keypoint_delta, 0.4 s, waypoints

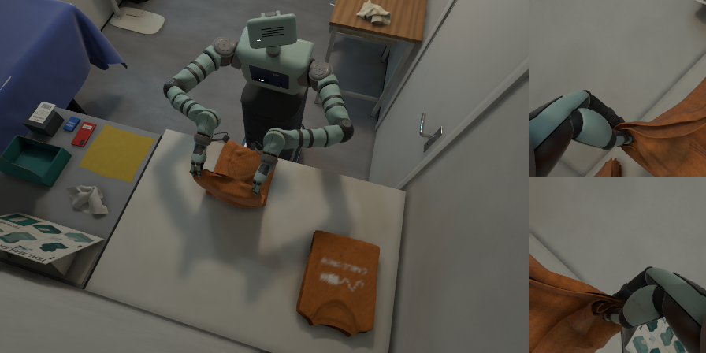R -242 1055 498, -15 88 -45, -28 -47 -83, 0, tips 13 30 105, 17 42 105, 2 42 105. L -23 1054 423, -16 88 -45, 28 48 83, 0, tips 13 -30 106, 18 -42 106, 6 -43 106. Base. Camera 1315, 1 91 42, 100 -1 0

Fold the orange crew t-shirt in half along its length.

R501498504500500499500500499t503528487i498482491m502493496 L501498504499497494502501502t502469486i498518491m498509495 B499500500
